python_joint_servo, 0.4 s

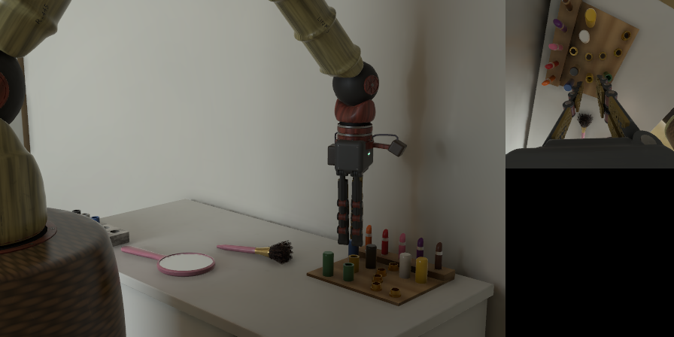R joints 7 35 30 71 0 43 -121, 698 -76 85, 1 0 -100, -91 -41 -1, 27. Torso joints 248. Base. Camera -308 -874 477, 67 71 -21, 73 -69 -1
arm.servo_j([0.114, 0.615, 0.521, 1.247, 0.001, 0.746, -2.110])
arm.gripper.move(0.027)
torso.move(0.248)
base.move(0.000, 0.000, 0.000)

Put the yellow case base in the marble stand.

arm.servo_j([0.114, 0.625, 0.526, 1.243, -0.009, 0.729, -2.102])
